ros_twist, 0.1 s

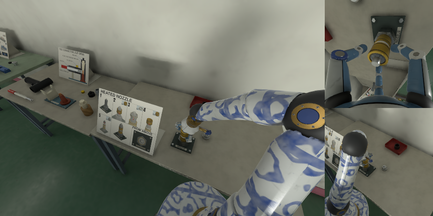R 466 121 128, 29 10 -95, -70 70 -14, 63, tips 0 -39 146, 34 20 146, -34 20 146. Base. Camera 19 167 752, 69 14 -71, 20 -98 0

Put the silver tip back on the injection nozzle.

twist: {linear: {x: 0.000, y: 0.000, z: 0.150}, angular: {x: 0.00, y: 0.00, z: 0.00}}
gripper: {position: 0.067}
thumb: {thumb_x: 0.000, thumb_y: 0.020, thumb_z: 0.000}
index: {index_x: -0.010, index_y: -0.010, index_z: 0.000}
middle: {middle_x: 0.021, middle_y: -0.019, middle_z: 0.000}
cmd_vel: {linear: {x: 0.000, y: 0.000}, angular: {z: 0.00}}
